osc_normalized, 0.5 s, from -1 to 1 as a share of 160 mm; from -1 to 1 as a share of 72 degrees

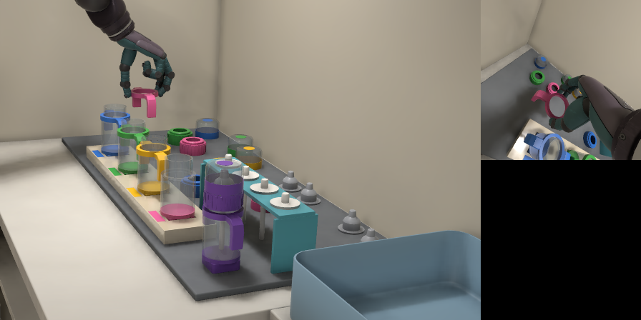R 621 252 957, 0 0 -100, 100 6 0, 54, tips 15 10 124, 24 79 125, 6 79 125, -10 40 61, -21 40 55. Base. Camera 102 -1340 1315, 41 87 -29, 91 -41 4

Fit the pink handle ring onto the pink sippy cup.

[-0.127, -0.703, 0.134, 0.000, 0.000, 0.000, 0.18, 0.000, 0.000, 0.000, 0.000, 0.000, 0.000, 0.000, 0.000, 0.000, 0.001, 0.006, -0.019, -0.004, 0.006, -0.017, 0.000, 0.000, 0.000]
